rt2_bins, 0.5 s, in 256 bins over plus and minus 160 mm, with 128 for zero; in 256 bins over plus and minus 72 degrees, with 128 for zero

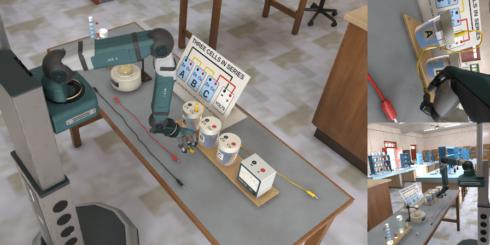R 467 -247 38, 3 -50 -86, 100 7 0, 1, tips 18 34 107, 19 56 107, 7 45 63. Base. Camera -342 -1067 1293, 49 54 -69, 77 -64 5

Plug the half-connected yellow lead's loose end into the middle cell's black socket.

0 124 128 141 132 124 122 255 128 128 128 128 128 128 128 128 128 128 128 128
